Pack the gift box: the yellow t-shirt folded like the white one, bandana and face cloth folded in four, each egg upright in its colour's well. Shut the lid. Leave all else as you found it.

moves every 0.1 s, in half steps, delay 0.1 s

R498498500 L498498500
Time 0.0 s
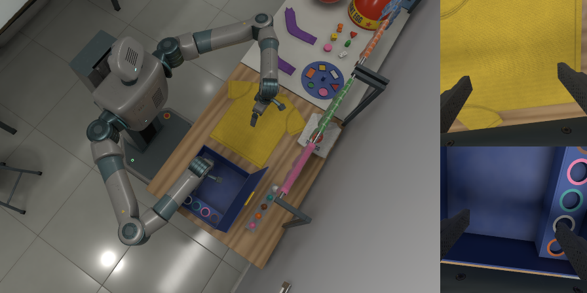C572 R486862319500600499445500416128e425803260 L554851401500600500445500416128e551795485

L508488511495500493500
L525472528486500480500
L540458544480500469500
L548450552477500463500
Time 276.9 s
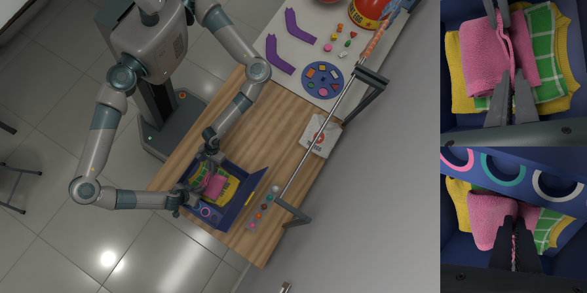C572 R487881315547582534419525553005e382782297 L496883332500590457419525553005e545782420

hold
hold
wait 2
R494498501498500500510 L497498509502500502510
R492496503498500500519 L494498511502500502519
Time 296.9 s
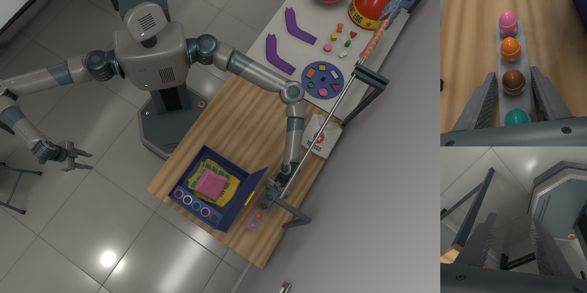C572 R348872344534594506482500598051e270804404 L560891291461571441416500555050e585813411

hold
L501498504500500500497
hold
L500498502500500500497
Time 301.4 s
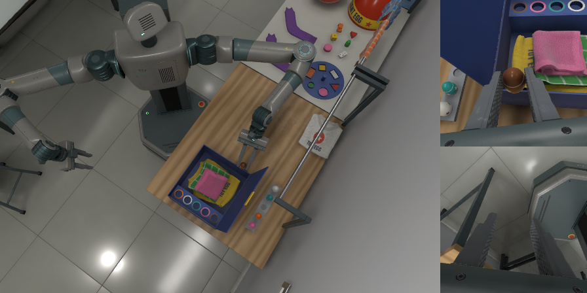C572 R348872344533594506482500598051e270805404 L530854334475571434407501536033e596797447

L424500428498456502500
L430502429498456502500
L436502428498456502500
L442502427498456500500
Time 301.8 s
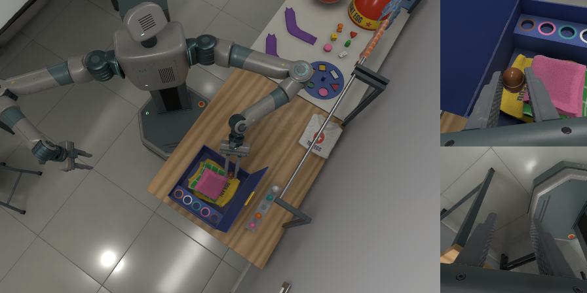C572 R348872344533594506482500598051e270805404 L517855322492571430401500511033e589794420

L452502427500456500500
L461504428500456500500
L469506428500456500500
L473510430498456500500
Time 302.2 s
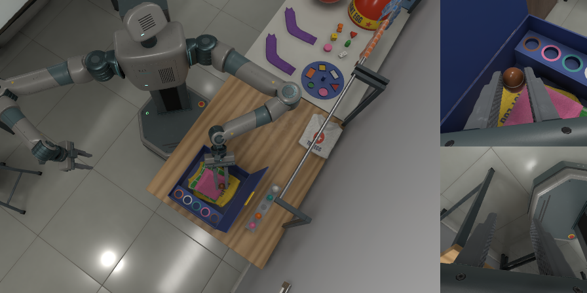C572 R348872344533594506482500598051e270805404 L508855309510571430401500485033e575794395

L477512429498456500500
L479514429500456500500e398510409
L485516428500456500500e395510415
L487520427500458498500
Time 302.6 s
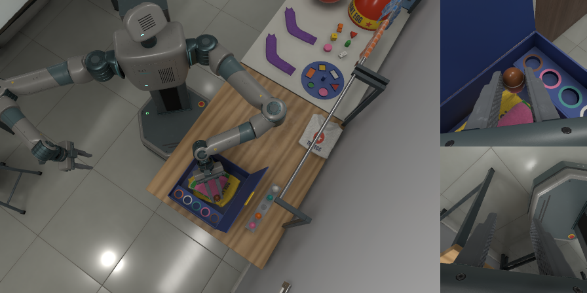C572 R348872344533594506482500598051e270805404 L503858296528571435409500460033e559796378

L490528431498462500500
L495534436498466500500
L499542449498472500500
L503546461500480500500
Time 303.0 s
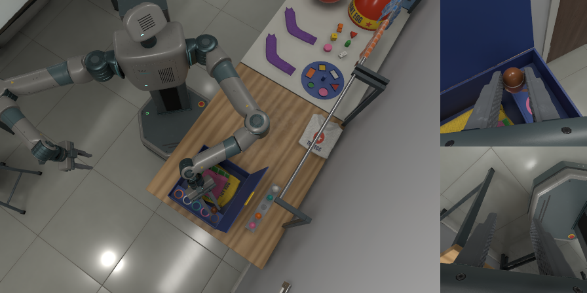C572 R348872344534594506482500598051e270805404 L501862283543571444421500439033e543799367

L504542475
L505532485498494500500
L505518493
hold
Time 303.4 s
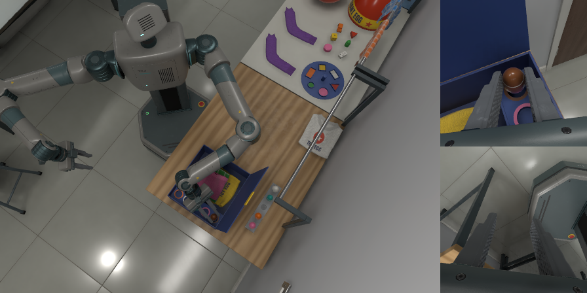C572 R348872344534594506482500598051e270805404 L501870277548571449427500432033e535805363

hold
hold
L502508502e491498494
Re501500496 L502518502e489506496
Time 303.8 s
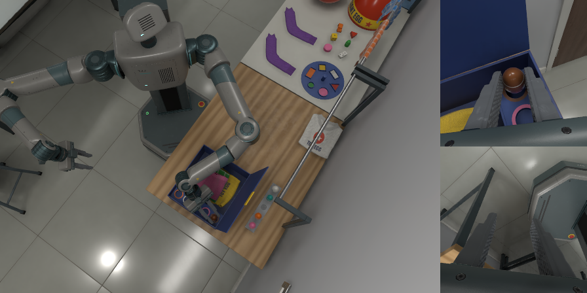C572 R348872344534594506482500598051e270805404 L501871277548571448427500431033e535806363

L502522502
L501520504500500500500
L501516504
L500510502
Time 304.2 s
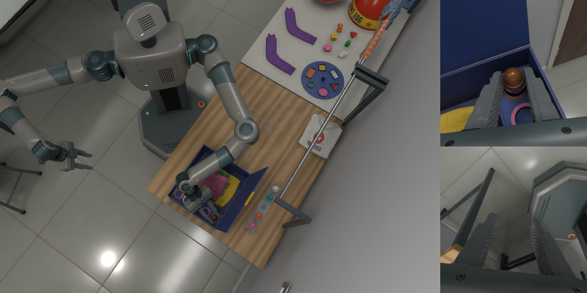C572 R348872344534594506482500598051e270805404 L501875277549571449427500431033e535807362

L500506502
hold
L503502504
hold
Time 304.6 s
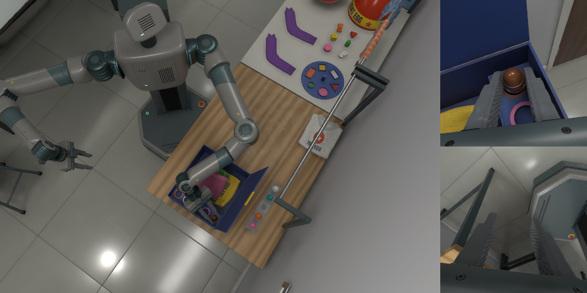C572 R348872344534594506482500598051e270805404 L501876277549571448427500431033e534808362

hold
hold
L500498502
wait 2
L500500502
L500500502500498500505
hold
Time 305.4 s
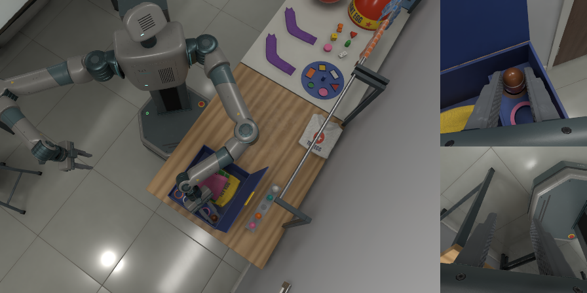C572 R348872344534594506482500598051e270805404 L501877277549571449427500431033e534808362

hold
hold
hold
hold
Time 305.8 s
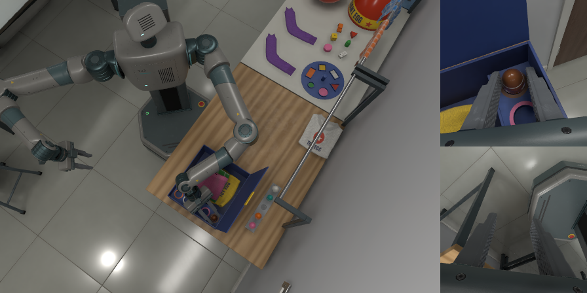C572 R348872344534594506482500598051e270805404 L501877277549571449428500431038e534809362

L503494504
L503488504
L501476504
L499464504
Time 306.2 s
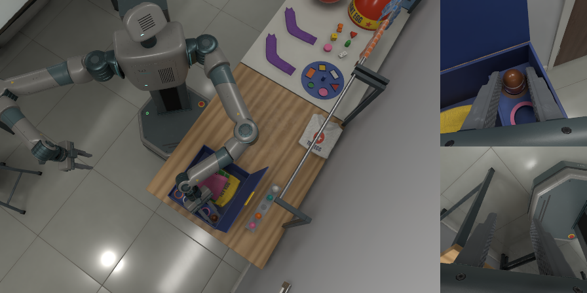C572 R348872344534594506482500598051e270805404 L501876277549571449428500431038e534808362

L497452509
L494442511
L494448513e500470500
hold
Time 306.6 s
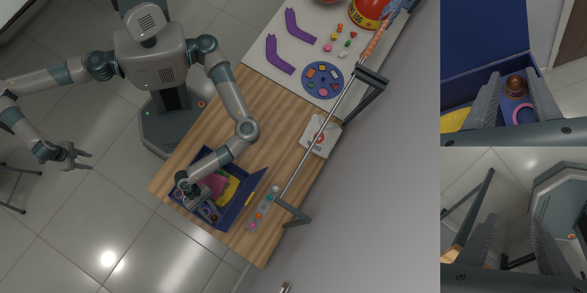C572 R348872344534594506482500598051e270805404 L500868278549571449428500431038e535805362

L499486506
L502496502
hold
hold
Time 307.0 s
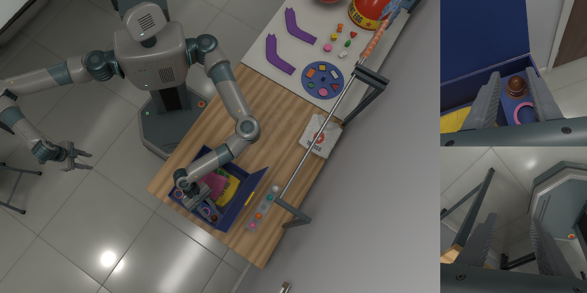C572 R348872344534594506482500598051e270804404 L500865279549571449428500431038e535802363

hold
hold
L503498504
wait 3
L502494514500508500500
L503488528500516500500
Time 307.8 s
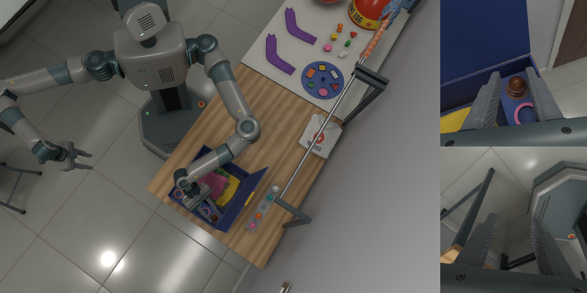C572 R348872344534594506482500598051e270804404 L500865279549571449428500431038e535802363

L506478548500528500500
L509472561500536500503
L513470571500540500500e592472559
L515470572500542500500
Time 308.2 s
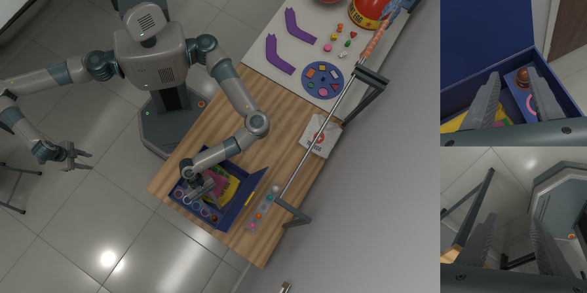C572 R348872344534594506482500598051e270804404 L501862286540570441417500444041e544800368

L519472574500542500500
L521474573500542500500
L527478572500544500500
L531482574500544500503
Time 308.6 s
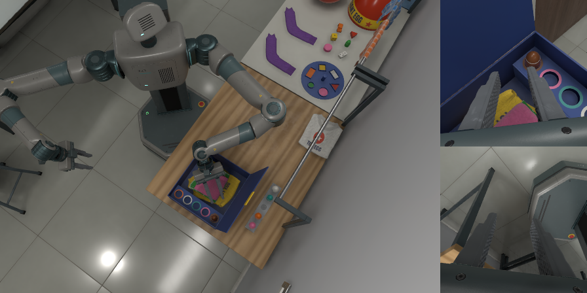C572 R348872344534594506482500598051e270805404 L504858299524570433406500466041e561796380

L539486572500542500500e593494609
L544490573500542500500e586494617
L550494572502542500500
L556496573502544502500
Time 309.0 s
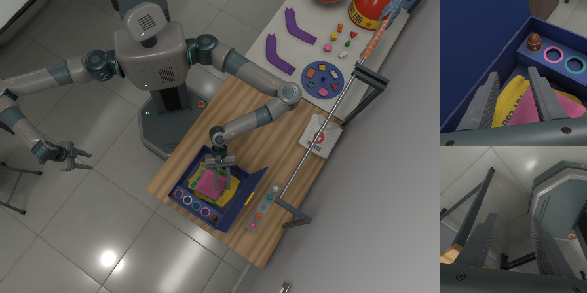C572 R348872344534594506482500598051e270805404 L511855311507570429400501491044e577795398

L562496572502544502500
L566498574500542502500
L568496573500542500500
L572496572500542500503
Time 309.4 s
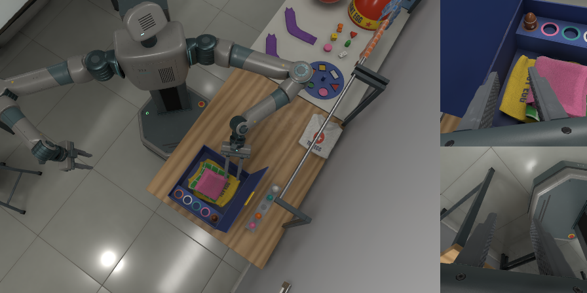C572 R348872344534594506482500598051e270804404 L521855323488571430401500517044e590796423

L579496567500542500500
L584496562500540500500
L595500544498536500500
L605506528498530500500
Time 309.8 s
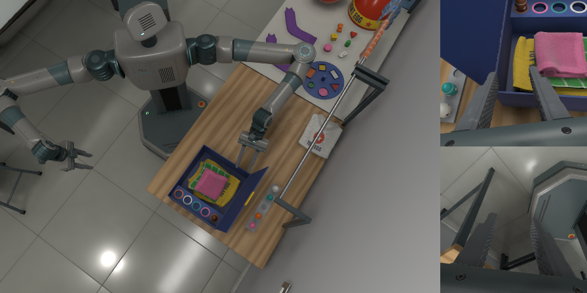C572 R348872344534594506482500598051e270804404 L535855334472571436408500540047e596799449

L613516504498524500500
L614524488500518498500
L610532470500512498500
L604538459500508498500
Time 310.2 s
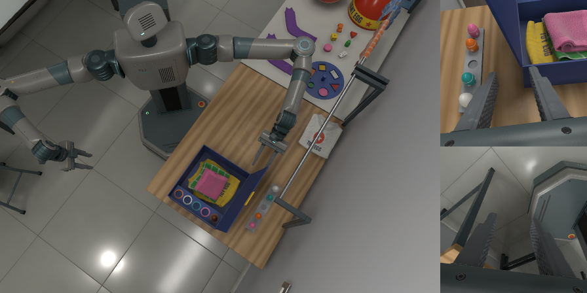C572 R348872344534594506482500598051e270804404 L551857335463570439414499552047e597802459

L593546443e495500438
L581554431e494502420
L559562418500500498500e489502402
L539566410
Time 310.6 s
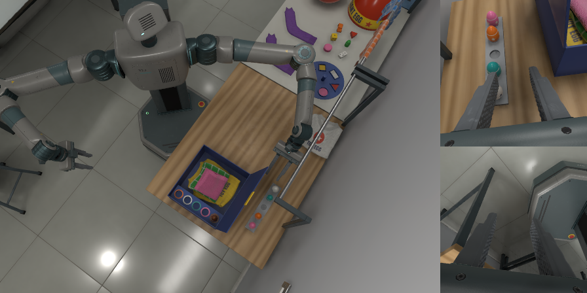C572 R348872344533594506482500598051e270804404 L570866324460570441417499555047e597802450

L503560404
L472550401
L445536398
L435528398
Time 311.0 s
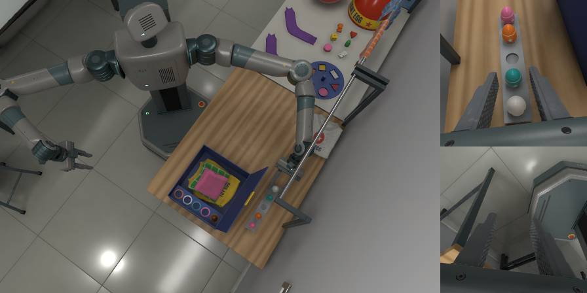C572 R349872344533594506482500598051e270805404 L571876310460570441417499555047e594805432

L436528404e459510396
L442530413
L450534428
L459536440
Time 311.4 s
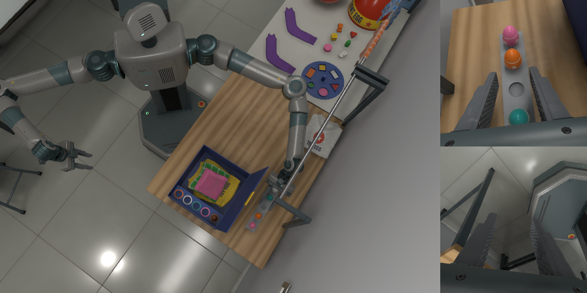C572 R348872344533594506482500598051e270805404 L560882291461571441417500555047e587807414

L468538455
L476536466
L481530475
L487522482
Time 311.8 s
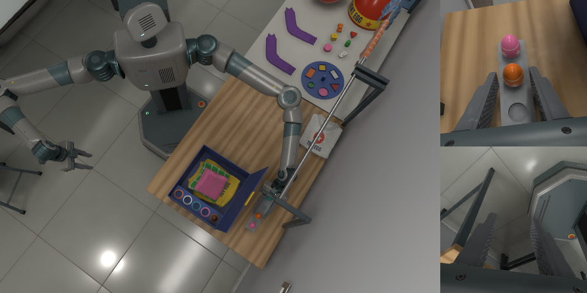C572 R348872344533594506482500598051e270805404 L554889283461571441417500555047e581812404

L492514489
hold
hold
hold
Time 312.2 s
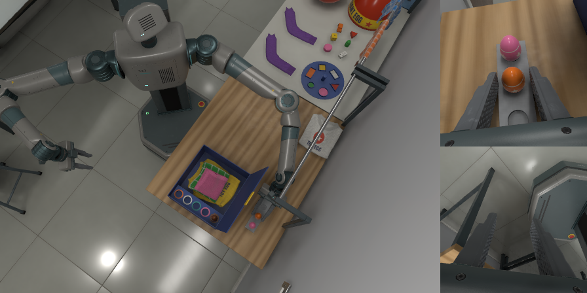C572 R348872344534594506482500598051e270805405 L552891281461571441416500555047e579814401

L500498502500500500497
hold
L500498502500500500497
hold
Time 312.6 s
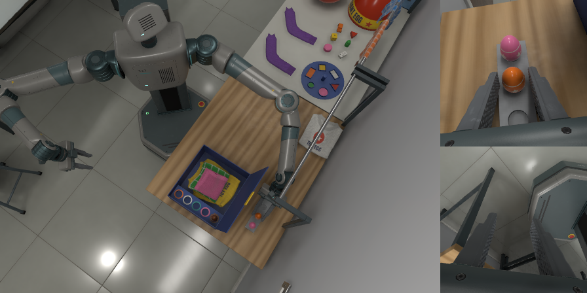C572 R348872344534594506482500598051e270805405 L553891281461571441416500555041e579814401

L500496502500500500497
hold
L500498502500500500497
hold
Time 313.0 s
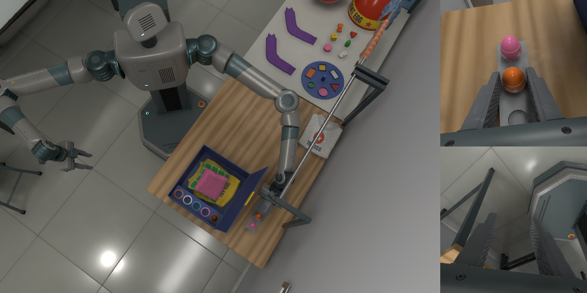C572 R348872344534594506482500598051e270805404 L553891281461571441416500555035e579814401

L500498502500500500497
hold
L500498502500500500497
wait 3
L498488502
L499476504
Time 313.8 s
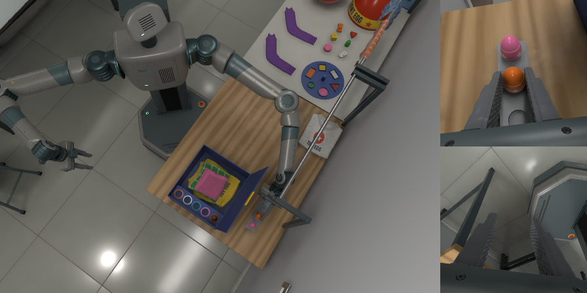C572 R348872344534594506482500598051e270805404 L553891281461571441416500555032e579814401

L501458504
L503446508e505464507
Re501500496 L509432517
L517426529
